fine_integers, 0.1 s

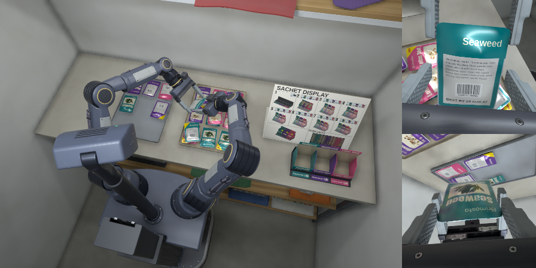R 467 -125 256, 29 69 -67, -92 39 0, 80. L 486 -82 226, -29 -68 -67, -92 39 0, 92. Base. Camera -187 -321 1305, 43 15 -89, 22 -97 -5
46713,-12490,25555,-13089,19815,5895,7950,48565,-8222,22578,13114,-19845,5848,9206,0,0,0

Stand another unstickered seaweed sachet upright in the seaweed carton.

45697,-14677,27376,-13076,19812,5875,7762,49200,-6504,24006,13132,-19922,5869,9206,-1,-1,1
